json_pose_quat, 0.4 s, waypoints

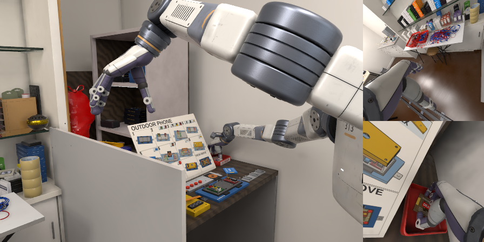R 310 -912 827, 7 -5 -100, 49 -87 8, 31, tips 16 15 111, 16 78 112, 7 45 62, -10 43 56, -22 42 51. L 618 -93 1225, 0 0 -100, -100 0 0, 96, tips 15 12 123, 21 -106 124, 4 -106 125, -13 -107 122, -28 -104 102. Base. Camera 498 531 1311, -1 -98 -18, -100 1 -1
{"right": {"position": [0.310, -0.912, 0.827], "rotation": [0.035, 0.966, 0.256, 0.029], "gripper": 0.031, "thumb": [0.016, 0.015, 0.111], "index": [0.016, 0.078, 0.112], "middle": [0.007, 0.045, 0.062], "ring": [-0.010, 0.043, 0.056], "little": [-0.022, 0.042, 0.051]}, "left": {"position": [0.618, -0.093, 1.225], "rotation": [0.000, -0.707, 0.707, 0.000], "gripper": 0.096, "thumb": [0.015, 0.012, 0.123], "index": [0.021, -0.106, 0.124], "middle": [0.004, -0.106, 0.125], "ring": [-0.013, -0.107, 0.122], "little": [-0.028, -0.104, 0.102]}, "base": [0.000, 0.000, 0.000]}

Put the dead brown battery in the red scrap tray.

{"right": {"position": [0.310, -0.912, 0.828], "gripper": 0.033, "thumb": [0.016, 0.014, 0.115], "index": [0.016, 0.080, 0.117], "ring": [-0.010, 0.042, 0.056]}}
